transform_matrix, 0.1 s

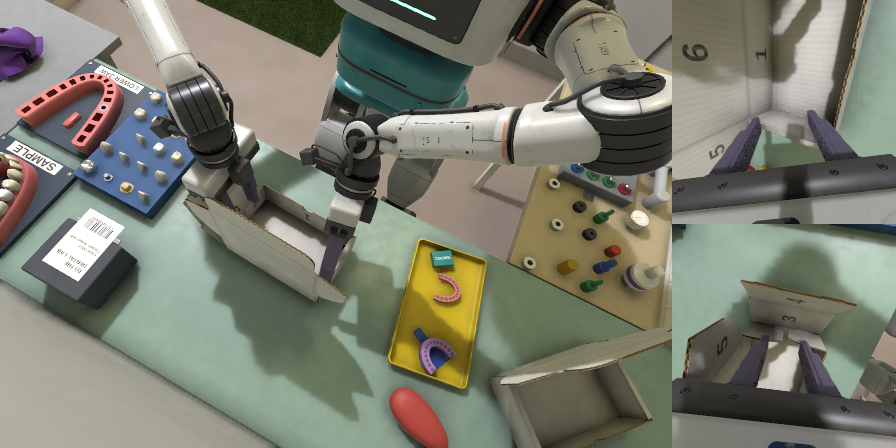R 489 -113 891, 1 13 -99, -100 -3 -2, 48. L 496 82 876, 51 11 -86, -84 -18 -52, 74. Camera 705 143 1541, -39 -13 -91, -49 87 9
right matrix: 0.031 -0.999 0.014 0.489 -0.991 -0.029 0.128 -0.113 -0.128 -0.018 -0.992 0.891; gripper: 0.048
left matrix: 0.208 -0.837 0.506 0.496 -0.978 -0.180 0.105 0.082 0.003 -0.517 -0.856 0.876; gripper: 0.074

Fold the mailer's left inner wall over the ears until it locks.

right matrix: 0.030 -1.000 0.001 0.490 -0.992 -0.030 0.121 -0.115 -0.121 -0.005 -0.993 0.880; gripper: 0.049
left matrix: 0.208 -0.867 0.453 0.494 -0.978 -0.183 0.099 0.079 -0.002 -0.463 -0.886 0.881; gripper: 0.050
